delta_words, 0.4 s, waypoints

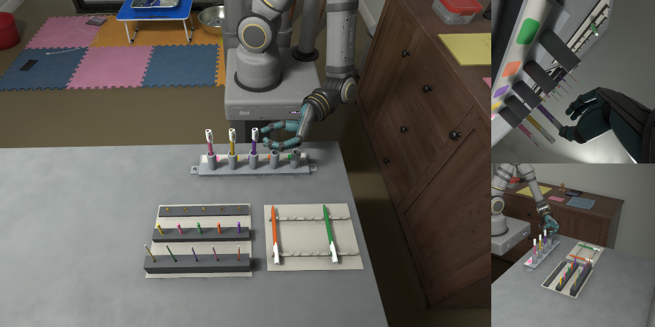R 38 483 456, -99 5 -10, 11 4 -99, 20, tips 12 23 105, 20 55 105, 6 55 105. Base. Camera 602, -1 79 62, 100 2 0

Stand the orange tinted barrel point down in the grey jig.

R right 10 up 47 near 10 tipaway 13 ccw 12 tipright 12 open 1t500500500i500500500m500500500 B500500500
